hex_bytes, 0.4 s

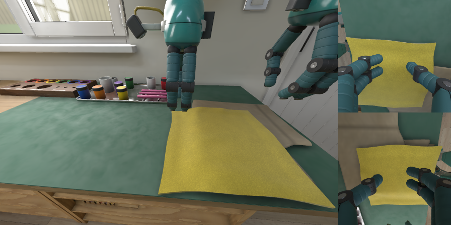R 206 69 200, -1 100 1, -8 1 -100, 38, tips 0 -28 146, 12 27 147, -12 27 147. L 21 101 213, 0 100 0, 9 0 100, 38, tips 0 28 145, 12 -27 146, -12 -27 147. Base. Head 0 33. Camera 214, 0 55 84, 100 0 0

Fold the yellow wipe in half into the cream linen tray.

800800800800800800B1F8008008008008008008008008007ED7F48A5800800800B31800800800800800800800800800800800800800800
